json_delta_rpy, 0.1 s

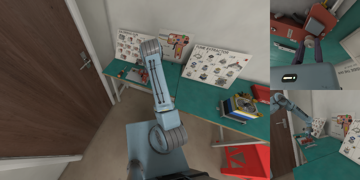R 676 -33 62, 1 1 -100, 97 23 1, 27. Head -9 55. Camera 11 174 688, 57 -9 -82, -15 -99 0

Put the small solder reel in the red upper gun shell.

{"arm": {"position": {"x": 0.0, "y": 0.0, "z": -0.6}, "grip": 0.00}}
